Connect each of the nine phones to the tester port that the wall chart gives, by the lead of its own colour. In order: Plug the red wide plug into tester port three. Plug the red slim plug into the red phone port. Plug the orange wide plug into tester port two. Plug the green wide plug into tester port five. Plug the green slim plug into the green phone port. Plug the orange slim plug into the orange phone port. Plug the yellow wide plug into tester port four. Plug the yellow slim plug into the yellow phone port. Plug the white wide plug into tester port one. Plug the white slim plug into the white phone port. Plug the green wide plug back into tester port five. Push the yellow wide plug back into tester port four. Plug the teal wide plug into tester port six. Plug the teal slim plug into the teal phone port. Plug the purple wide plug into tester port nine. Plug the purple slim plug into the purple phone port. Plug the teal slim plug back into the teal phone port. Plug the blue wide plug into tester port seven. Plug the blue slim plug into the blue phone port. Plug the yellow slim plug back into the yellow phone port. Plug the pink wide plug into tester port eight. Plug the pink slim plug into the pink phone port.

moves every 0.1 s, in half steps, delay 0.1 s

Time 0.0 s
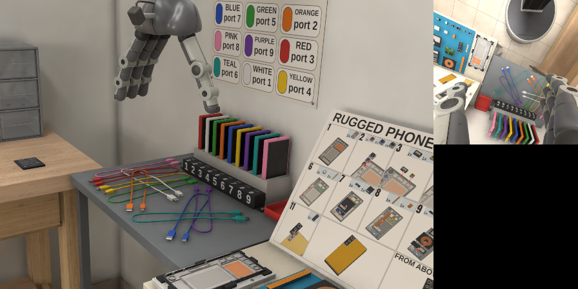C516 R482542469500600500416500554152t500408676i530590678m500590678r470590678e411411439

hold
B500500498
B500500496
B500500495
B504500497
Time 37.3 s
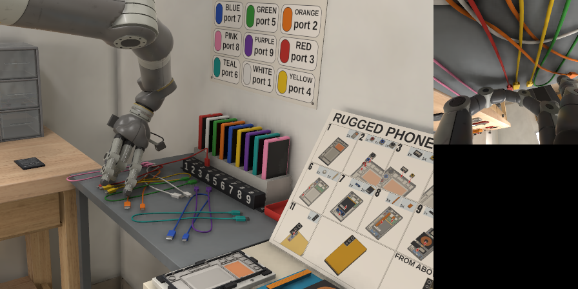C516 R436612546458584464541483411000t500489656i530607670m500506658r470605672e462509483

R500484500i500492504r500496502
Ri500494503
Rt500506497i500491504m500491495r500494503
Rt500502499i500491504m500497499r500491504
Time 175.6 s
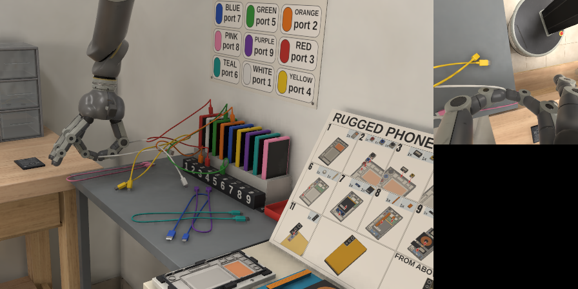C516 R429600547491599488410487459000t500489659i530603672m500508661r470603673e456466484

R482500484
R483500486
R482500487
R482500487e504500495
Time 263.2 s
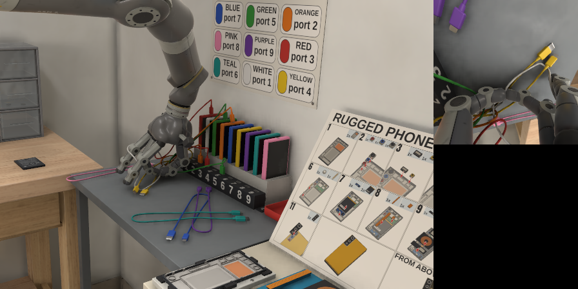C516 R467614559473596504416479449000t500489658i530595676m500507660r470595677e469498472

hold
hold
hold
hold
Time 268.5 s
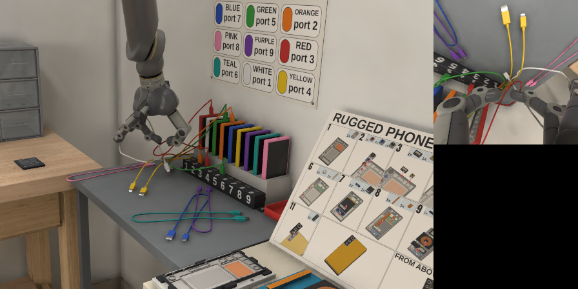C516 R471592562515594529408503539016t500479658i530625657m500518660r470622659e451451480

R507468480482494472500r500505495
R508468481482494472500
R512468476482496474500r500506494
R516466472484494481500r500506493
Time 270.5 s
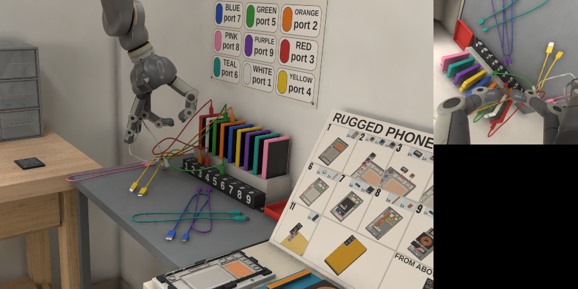C516 R480574545545589510412542522016t500479658i530625657m500518660r470624657e431432484

hold
hold
hold
R498498499498500499500
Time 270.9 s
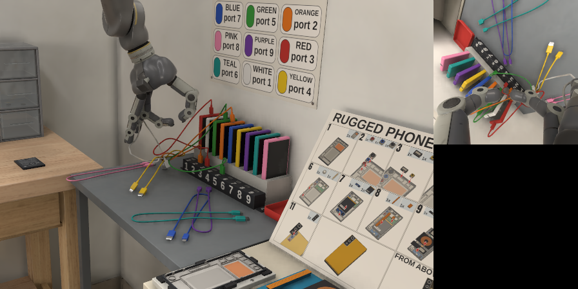C516 R480574545545589510412542522016t500479658i530625657m500518660r470625657e431432484

R503488497497500492500
R507474492496500483500e476488506
R508466491495500478500
R509462489494500474500
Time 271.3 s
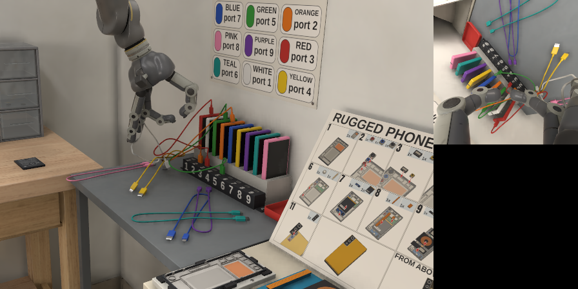C516 R482570544552585508416550520016t500479658i530625657m500518660r470625657e428430485

R509462489494500474500
R508464491492500475500
R508470491493500478500
R508476494496500483500
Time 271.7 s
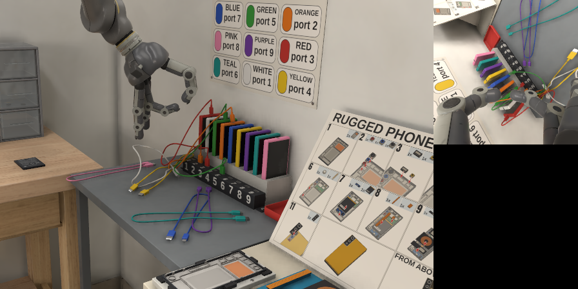C516 R484562542567574505427566517016t500479658i530625657m500518660r470625657e420428488

R504488495498500490500
hold
hold
hold
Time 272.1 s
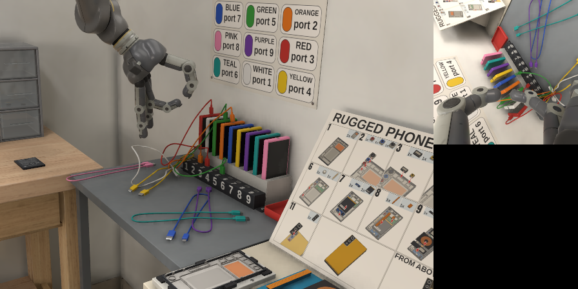C516 R485559541572569504431570516016t500479658i530625657m500518660r470625657e418427489

hold
hold
hold
hold
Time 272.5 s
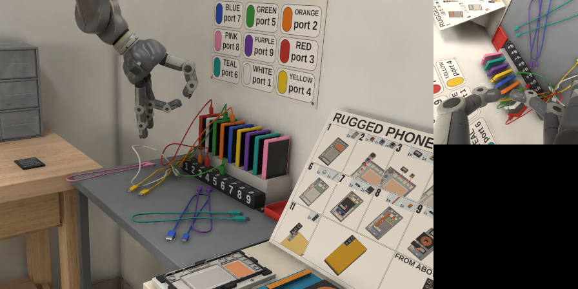C516 R485559541572569504431571516016t500479658i530625657m500518660r470625657e418427489

hold
R497500503502502501500t500499500m500501500
R491506516508502509500m500502500
R482514530514502520500
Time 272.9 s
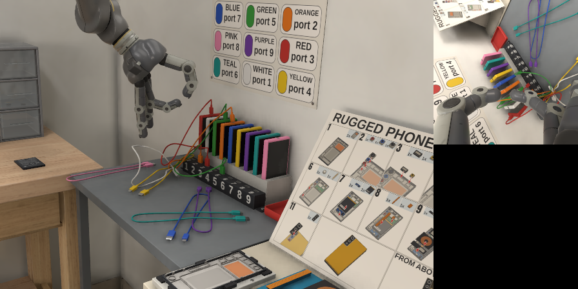C516 R484559542571570504430569518016t500479658i530625657m500518660r470625657e418427489

R475520542521502531500
R468522552526502538500
R467526556527502539500e543506474
R466526558529502540500
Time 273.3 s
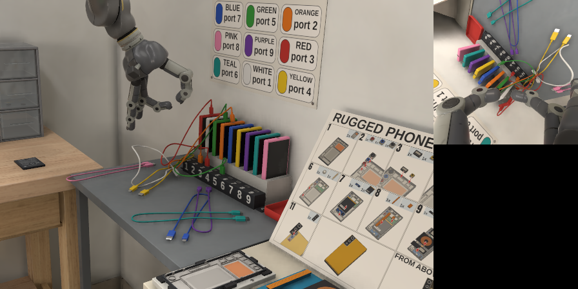C516 R478564552553583515417547529018t500478658i530625657m500520660r470625657e422427486

R467528556530502542500
R469528555530502542500
R471532552529502540500
R478538547527502536500
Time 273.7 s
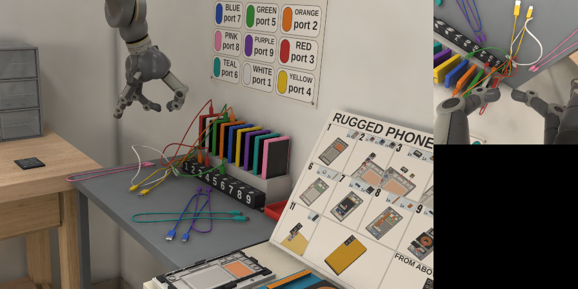C516 R470571565527590533408513538018t500478658i530625657m500520660r470625657e434432481

R486544541520500525500
R488548535511500515500
R490556531
R495562525
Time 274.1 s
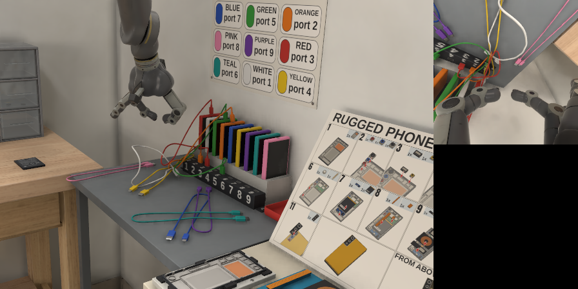C516 R466581574513589543408494540018t500478658i530625657m500520660r470625657e446443480

R501564520
R504560517
R502554513
R501546508
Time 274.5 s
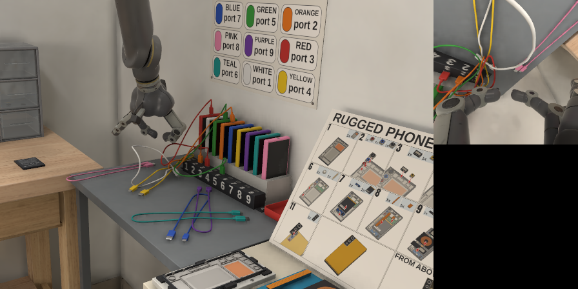C516 R466595578512589543408493540018t500478658i530625657m500520660r470625657e445453490

R500540506
R502538501
R502536501
R502530501
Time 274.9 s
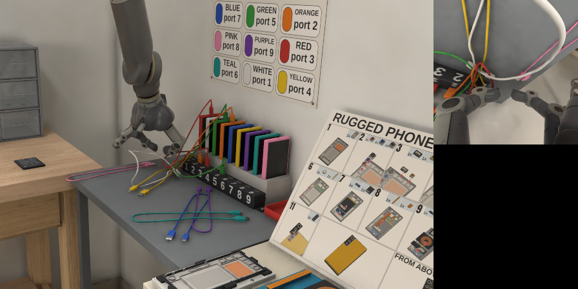C516 R467604579512589544408493539018t500478658i530625657m500520660r470625657e441459498

R500518500
hold
hold
hold
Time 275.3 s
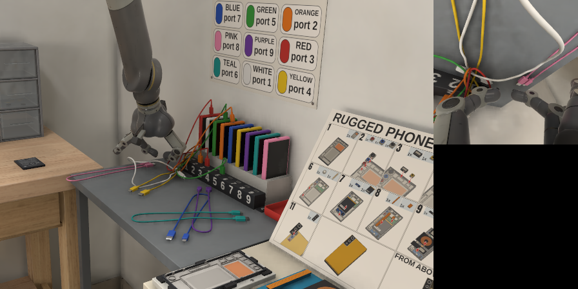C516 R467608579512589544408493540018t500478658i530625657m500520660r470625657e439462502

R500500500
hold
hold
hold
hold
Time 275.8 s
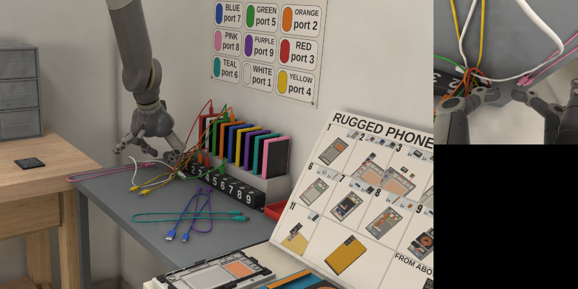C516 R467608579512589544408493539018t500478658i530625657m500520660r470625657e438461502

R507508498502500501500
R512516495
R515518492501502498500e492512512
R518514492503504497500e467506529
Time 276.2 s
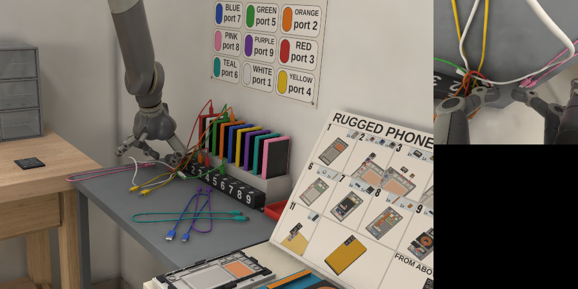C516 R468610579512589544408493540018t500478658i530625657m500520660r470625657e440463501

R518510492505508497500e444504544
R521504491507510495500e430506551
R524500494508510494500t500499500e435508545
R522498495508510494500e451510532
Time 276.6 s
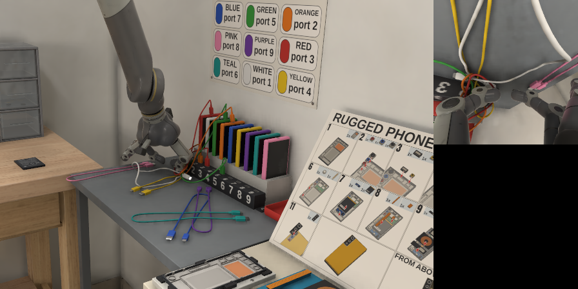C516 R473612577517587547411494545018t500478658i530625657m500520660r470625657e430465509

R514500496504506495500e472506518
Re488504508
hold
hold
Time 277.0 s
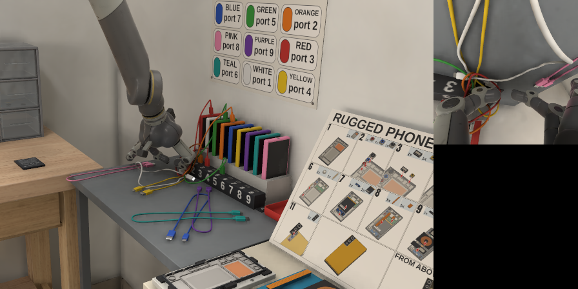C516 R475611576521585549412494548018t500478657i530625657m500520660r470625657e423466514

hold
R489496504
R475490508500500500500t500498501
R468486510t500499501
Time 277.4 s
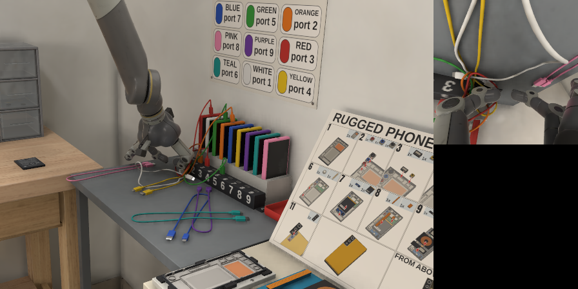C516 R473611577521585549412495548019t500478658i530625657m500520660r470625657e422465514

R467484511
R474478509496496502500
R479472506495492503500
R489472504496492505500t500501499
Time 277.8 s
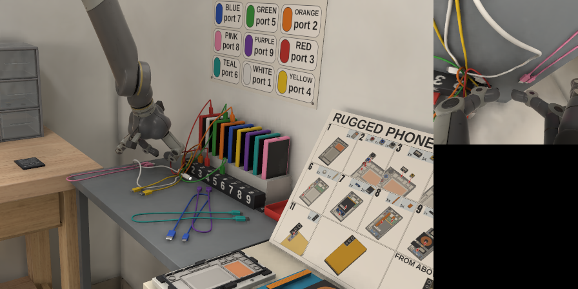C516 R467606579520586548412495547020t500477658i530625657m500520660r470625657e418461515

R496476502495494506500
R497482500493494505500
R500482500495494503500
R498484499496494505500
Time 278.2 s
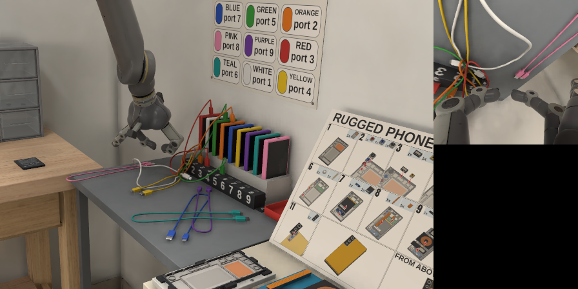C516 R465602579515588545409494542019t500477658i530625657m500520660r470625657e428456507

R498480499496494505500
R502474501496494505500
R500466503495492506500
R499464502492490506500
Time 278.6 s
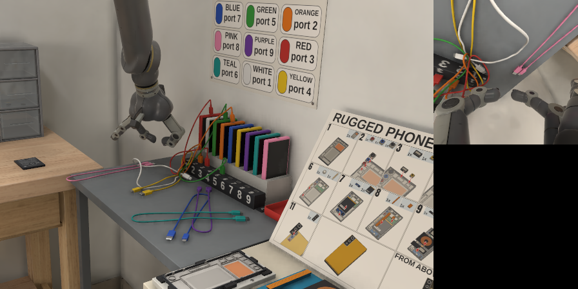C516 R465596580511590542408494538019t500478658i530625657m500520660r470625657e446456492

R499466502492488506500
R500474503488482505500
R503482503482472503500e538548472
R505488504476464500500e526554491
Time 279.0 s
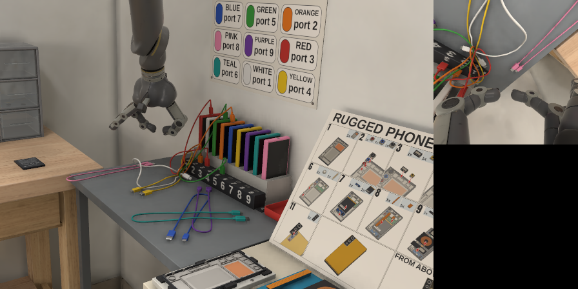C516 R466589580504594535404494527019t500478658i530625657m500520660r470625657e458462479

R505494504474460499500e511552515
R502496504473458498500
R502496504471458496500
R503496505471460496500
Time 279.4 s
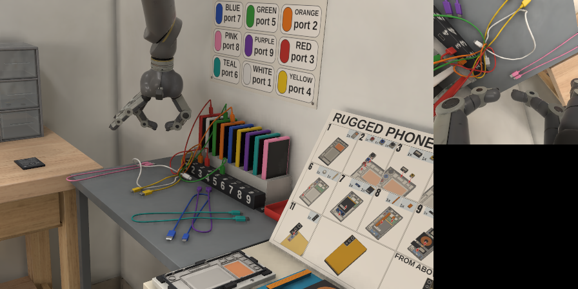C516 R466587580497599516400497496019t500478658i530625657m500520660r470625657e461472480

R503498505471460496500
R503498505471458496500
R503498505471458496500
R503498505473458495500
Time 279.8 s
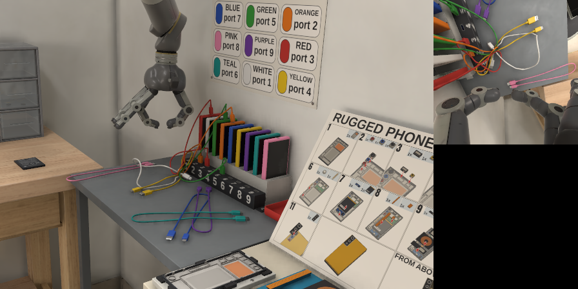C516 R468586580497600494406495465019t500478658i530625657m500520660r470625657e455481492

R503498505473458495500
R502496507473460495500e444556560
R500498506474464493500
R502500501480472493500
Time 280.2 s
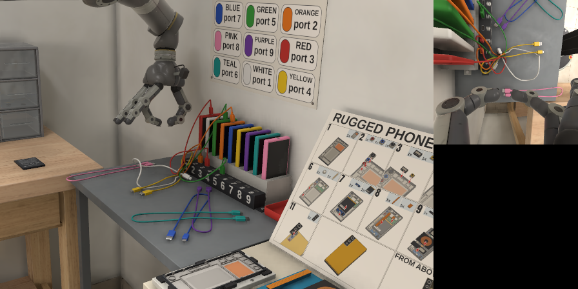C516 R469585581503596474422486439019t500478658i530625657m500520660r470625657e444491505

R500500503485480495500
R500500503493490496500
R499500502
Re504510495
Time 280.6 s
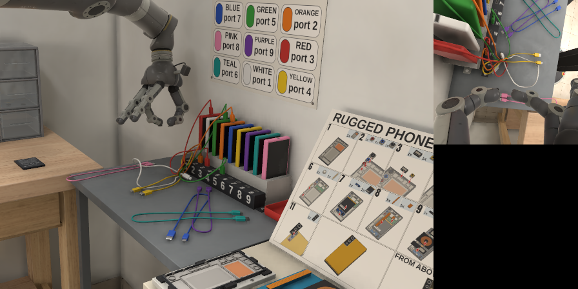C516 R469585581510594466430482431019t500478658i530625657m500520660r470625657e436497512

R500500500500500500500e503512497
hold
hold
R493496502503486500500
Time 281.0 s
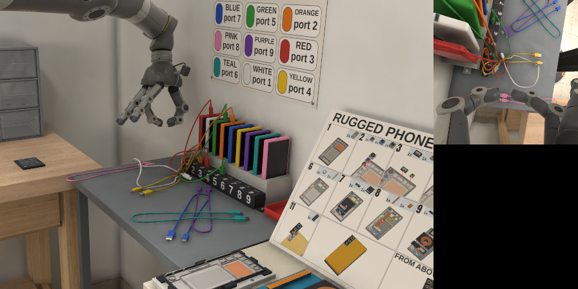C516 R469585581510594466430482431019t500478658i530625657m500520660r470625657e436499511

R483494501504472501500
R477490499507462501500
R475490502509454502500
R473490501509452502500
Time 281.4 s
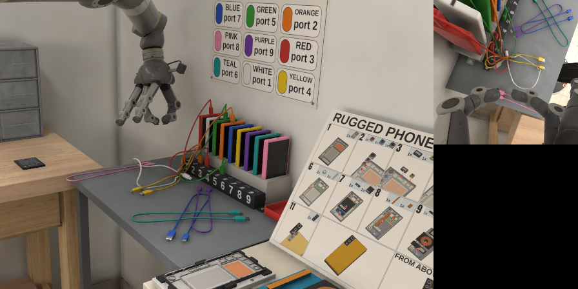C516 R466584581517595473448485416019t500478658i530625657m500520660r470625657e442492507

R473490501509452502500e538474462
R473490501509450502500
R475490502509450502500
R475490502509452502500
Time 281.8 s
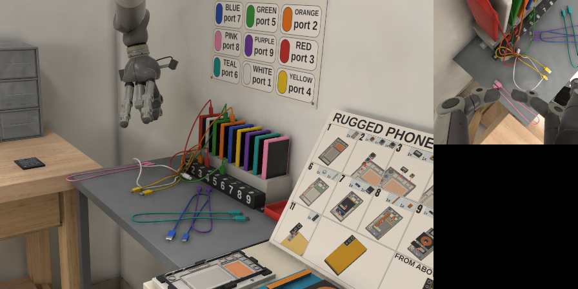C516 R460582582524596487484491402019t500478658i530625657m500520660r470625657e450485498

R473490501509452502500e532494459
R474492499509452502500e532500459
R477494499507452504500e530506462
R480498499506452505500e531514458
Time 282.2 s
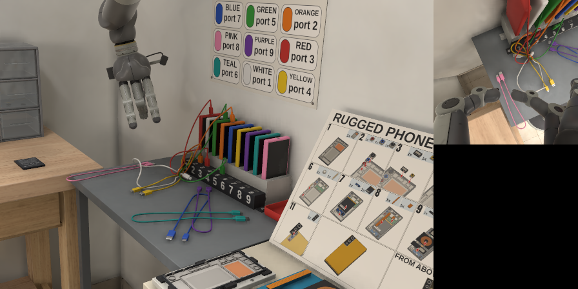C516 R454580582524597503522497403019t500478658i530625657m500520660r470625657e457483490

R486502498508452507500e532522456
R491504498506452508500e532530454
R493504496505452510500e528536458
R493506496504452511500e525540458
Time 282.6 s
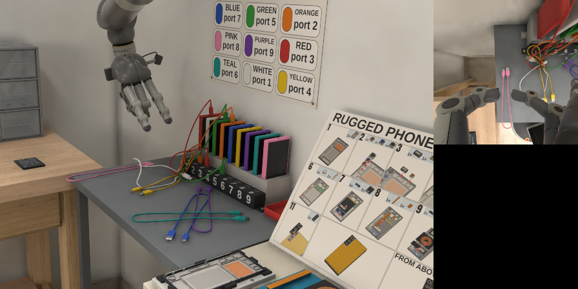C516 R451580582516598515557503418019t500478658i530625657m500520660r470625657e464487481

R494506498504452511500
R494508498504450511500
R497508497504450511500
R497508497505452510500e511550472
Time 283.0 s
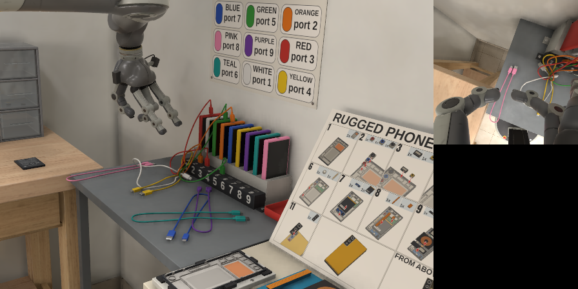C516 R449582582501598521583510446019t500478658i530625657m500520660r470625657e468496473

R497508497505452510500
R497510497504452511500
R497510497504454511500
R496514499503462508500
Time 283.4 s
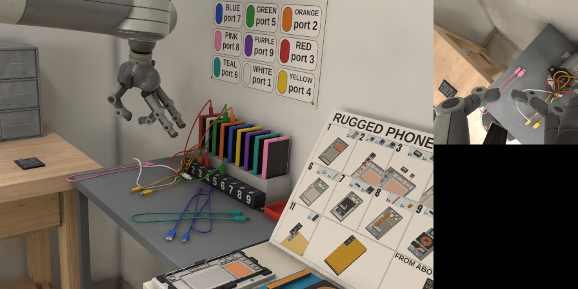C516 R448583581486597522596519480019t500478658i530625657m500520660r470625657e470506469

R496520499503474505500e495534503
R496534499500486503500e493536502
R496546499
R500548500
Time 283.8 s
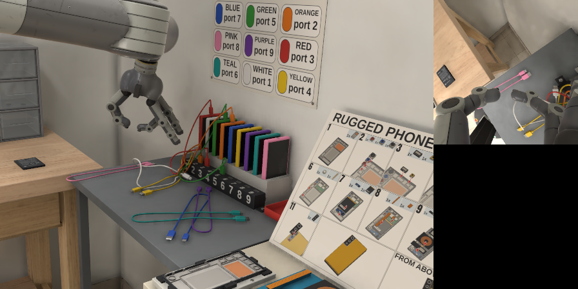C516 R447589581478596520597522498019t500478658i530625657m500520660r470625657e468513469

R501544498
R500536500
R500530500
R502526501
